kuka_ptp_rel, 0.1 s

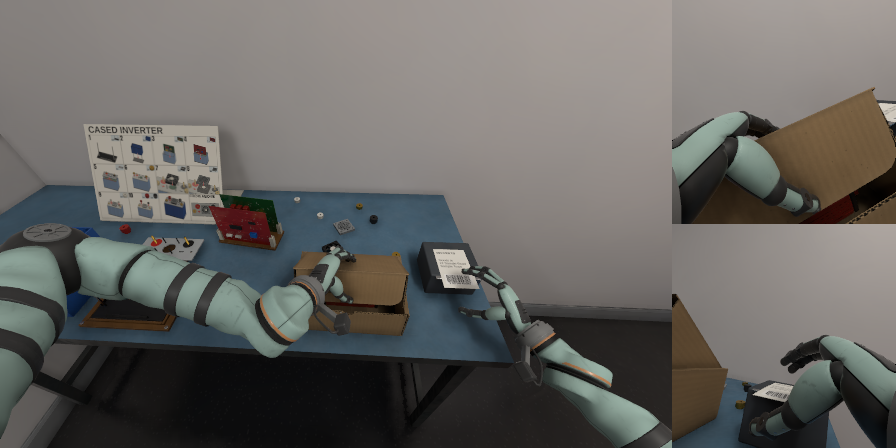R joints -1 50 -15 110 11 11 63, 473 -249 93, 54 70 -46, 72 -11 68, 68, tips 13 -1 105, 18 80 105, 3 80 105. L joints 80 48 -91 127 22 -81 151, 463 -3 135, 33 -50 -80, -92 2 -39, 70, tips 14 2 105, 17 -80 106, 3 -82 105. Torso joints 238. Base. Camera 148 4 570, 74 5 -67, 5 -100 -1

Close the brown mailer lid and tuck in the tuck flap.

R: PTP_REL {A1 -0.13, A2 -0.05, A3 0.05, A4 0.11, A5 -0.03, A6 0.00, A7 -0.06}
R: GRIP(67.3)
L: PTP_REL {A1 -1.64, A2 -0.09, A3 0.39, A4 0.28, A5 -1.74, A6 -0.58, A7 -0.33}
L: GRIP(55.2)
L: SET_middle({middle_x -0.4, middle_y 1.3, middle_z 0.4})
